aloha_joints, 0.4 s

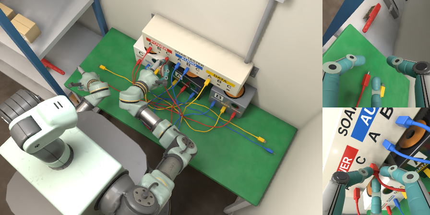R joints 43 -2 -85 89 -1 -98 -66, 555 126 217, 96 10 -27, -27 -3 -96, 16, tips 0 -15 146, 14 8 146, -14 8 146. L joints -8 8 -1 108 -12 -108 -68, 339 444 69, 17 80 -58, 12 56 82, 45, tips 0 30 146, 27 -15 147, -26 -15 146. Torso joints 486. Base. Camera 60 -323 1372, 27 26 -93, 63 -77 -3
[-0.143, 0.140, -0.018, 1.887, -0.208, -1.878, -1.192, 0.32, 0.000, 0.030, 0.146, 0.027, -0.015, 0.147, -0.026, -0.015, 0.146, 0.748, -0.028, -1.480, 1.555, -0.013, -1.718, -1.159, 0.11, 0.000, -0.015, 0.146, 0.014, 0.008, 0.146, -0.014, 0.008, 0.146, 0.486, 0.000, 0.000, 0.000]

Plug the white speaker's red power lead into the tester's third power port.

[-0.143, 0.140, -0.018, 1.887, -0.208, -1.878, -1.192, 0.32, 0.000, 0.030, 0.146, 0.026, -0.015, 0.146, -0.026, -0.016, 0.146, 0.749, -0.027, -1.479, 1.556, -0.011, -1.719, -1.161, 0.01, 0.000, -0.008, 0.146, 0.007, 0.005, 0.146, -0.007, 0.004, 0.147, 0.486, 0.000, 0.000, 0.000]
